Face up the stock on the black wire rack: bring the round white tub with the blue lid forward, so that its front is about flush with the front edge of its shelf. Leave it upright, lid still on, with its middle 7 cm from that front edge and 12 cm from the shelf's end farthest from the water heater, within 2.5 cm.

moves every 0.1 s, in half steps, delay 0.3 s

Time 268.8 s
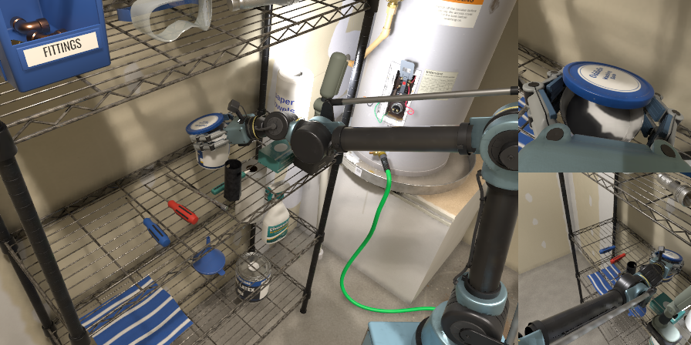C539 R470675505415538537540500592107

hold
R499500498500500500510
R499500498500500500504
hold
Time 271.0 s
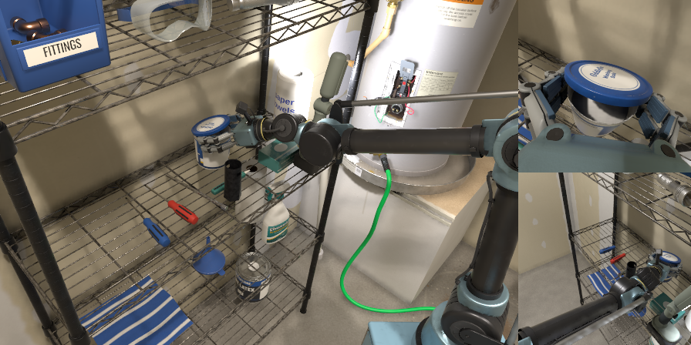C539 R476674503415538537540500592111

R503512495
R503514497
R505514497
R503514495
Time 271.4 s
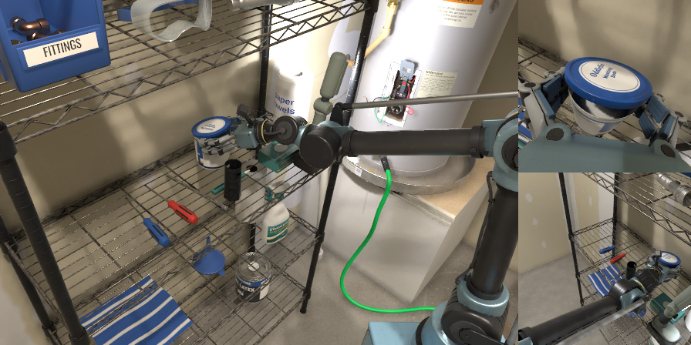C539 R476676502415538537540500592111

R503512495
R501510496
R501510496
R501510496
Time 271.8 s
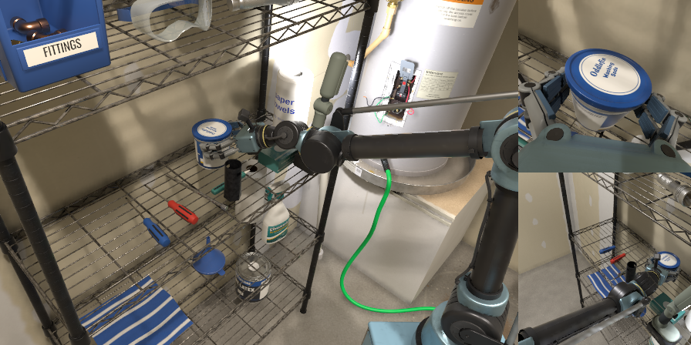C539 R477680502415538537540500592111

R500510498
R499506498
hold
hold
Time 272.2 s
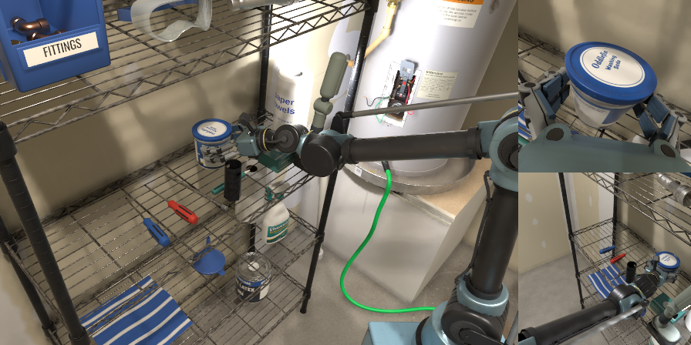C539 R478682502415538537540500592111

hold
R510498492
R521496489
R530488485
R535480482
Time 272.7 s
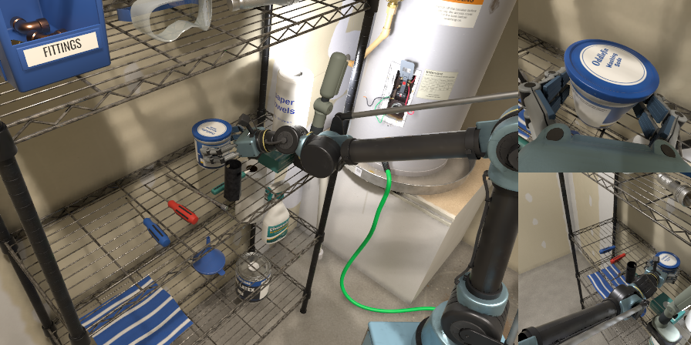C539 R478683502415538537540500592111

R531466483
R521452489
R510438492
R503426495
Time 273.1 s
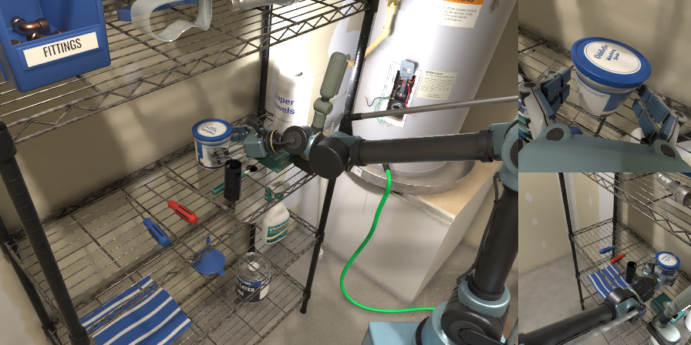C539 R484681499415538537540500592111

R496426499
R492436500500500500474
R487456503
R485474505501500502460
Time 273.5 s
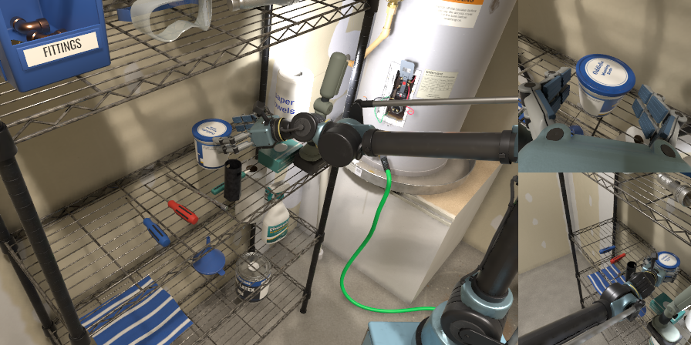C539 R487668498415538537540500592111

R483492504501500502466
R483500504502500500468
R485506505
R487510501
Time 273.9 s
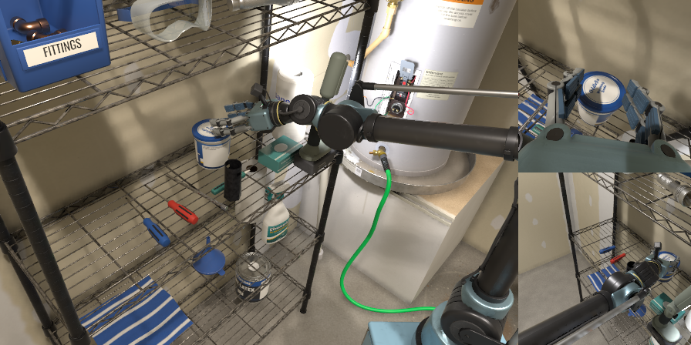C539 R485659499415539537540500592068

hold
R497502497
hold
hold
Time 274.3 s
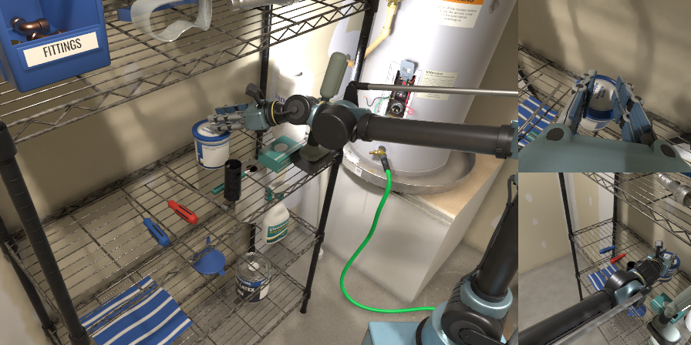C539 R481660500415538537540499592036

R499504498
R499510498
R501512496
R503508495
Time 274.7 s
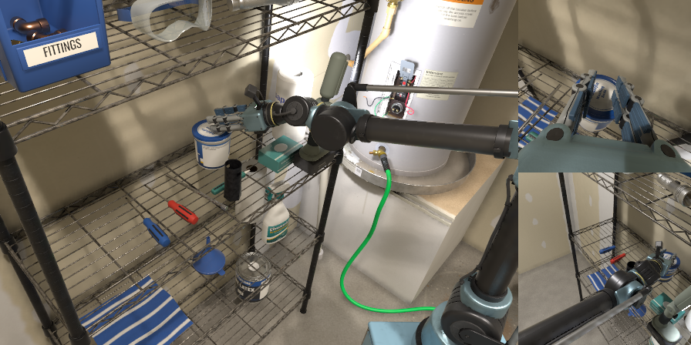C539 R481660500415538537540500592036

R505510495
R503508495
R503508497
R501510496
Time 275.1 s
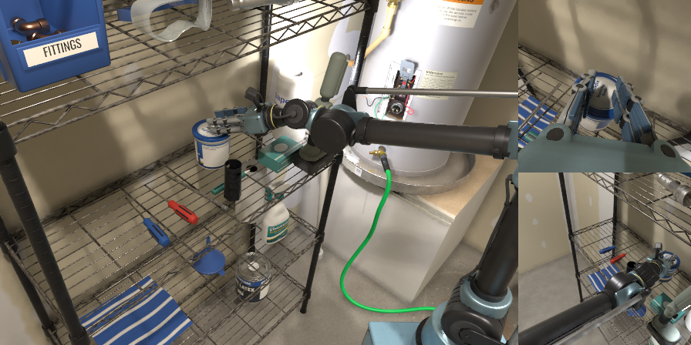C539 R481663500415538537540500592036

R501512496499500498500
R501514496
hold
hold
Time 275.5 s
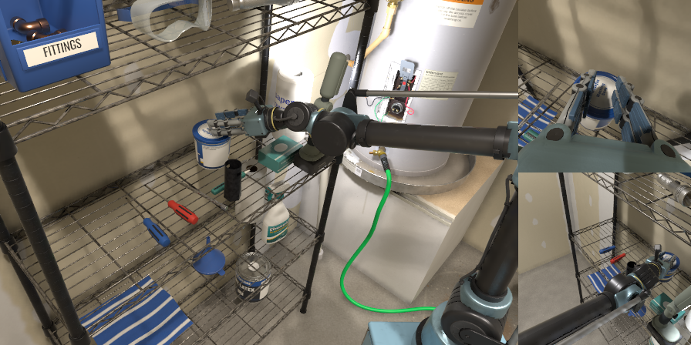C539 R482663500415537537540500592036

R501518496
R499522498
R499524498
R499528498
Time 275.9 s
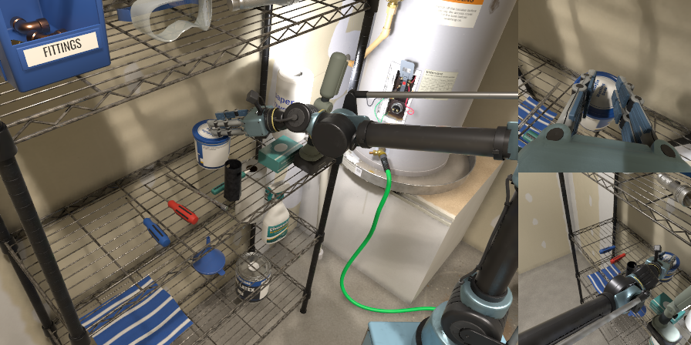C539 R482664500414536537540500592036

hold
hold
R499512498
R501496496496500491504
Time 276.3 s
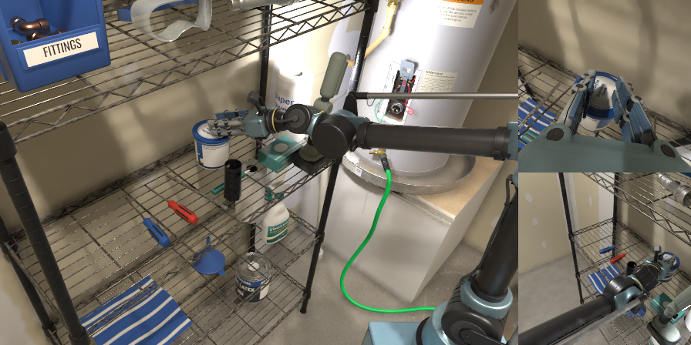C539 R482664500414534538540500592036

R503482495
R510470494497500495535
R514472491
R517484490500500498540
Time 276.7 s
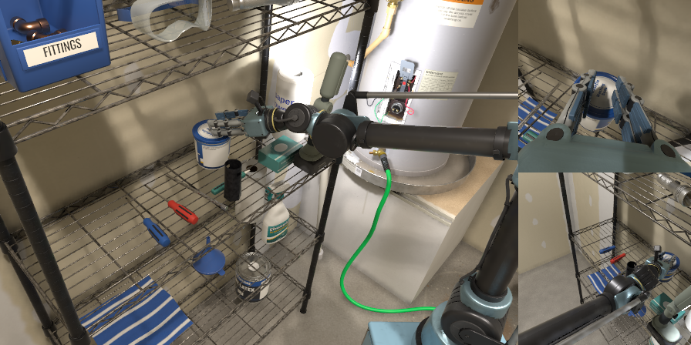C539 R482663500414536537540500592039

R515496489500500500534
R513506491500502500530
R508522494
R501536496
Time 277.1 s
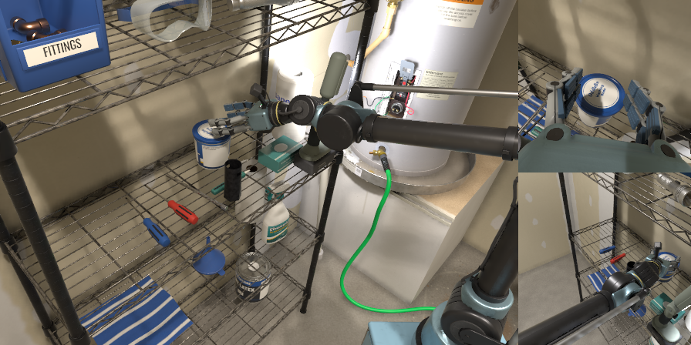C539 R485659499415538537540500592090

R496546499
R492552500
R487552503
R487546503
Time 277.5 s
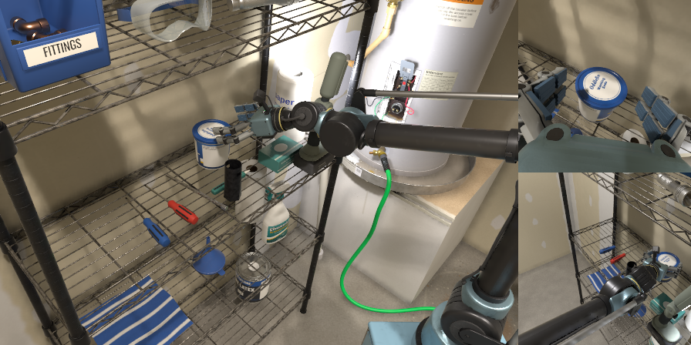C539 R486663498415538537540500592120

R492526500
R499508498
hold
hold
